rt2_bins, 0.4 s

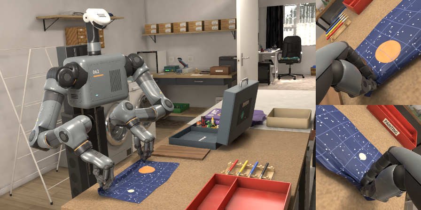R 533 -406 35, -1 -1 -100, 89 45 -1, 0, tips 16 37 124, 24 52 125, 6 52 125, -14 43 56. L 440 -114 33, 0 1 -100, -99 -13 0, 0, tips 17 -37 124, 24 -51 125, 6 -48 125, -14 -43 56. Base. Camera 1494 -1130 546, -67 71 -19, 73 68 -5

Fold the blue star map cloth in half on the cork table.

0 114 124 119 128 128 128 255 128 128 128 128 128 128 128 128 128 128 128 128 114 124 119 128 128 128 255 128 128 128 128 128 128 128 128 128 128 128 128 128 128 128
